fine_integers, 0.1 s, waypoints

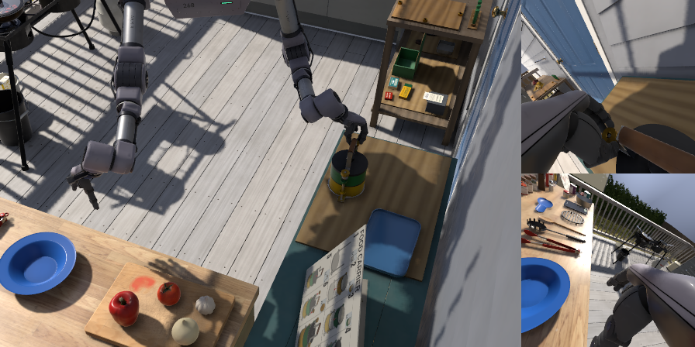R 577 -420 261, 13 -3 -99, -84 -53 -9, 96, tips 15 -12 123, 26 105 124, 5 106 125, -16 106 122, -40 102 103. L 345 471 155, 17 7 -98, 43 -90 1, 21, tips 15 -30 123, 22 -66 125, 5 -67 125, -11 -41 63, -27 -38 57. Base. Camera 1771 -82 1500, -70 10 -71, 14 99 1
57730,-42005,26139,-27109,15068,-1990,9600,1501,-1208,12305,2592,10545,12443,500,10635,12532,-1610,10620,12174,-3972,10203,10318,34498,47100,15452,-30172,-6876,-2794,2115,1465,-3004,12332,2215,-6568,12463,500,-6670,12460,-1142,-4071,6325,-2716,-3796,5719,0,0,0

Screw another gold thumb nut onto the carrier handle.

57654,-41978,26030,-27113,15068,-1960,9600,1499,-1201,12307,2592,10539,12445,500,10631,12533,-1610,10615,12175,-3972,10200,10320,34355,47145,15427,-31259,4357,-2765,615,1690,-4703,11809,2129,-5746,12248,500,-5748,12131,-1144,-4109,5890,-2713,-3775,5443,-11,46,2
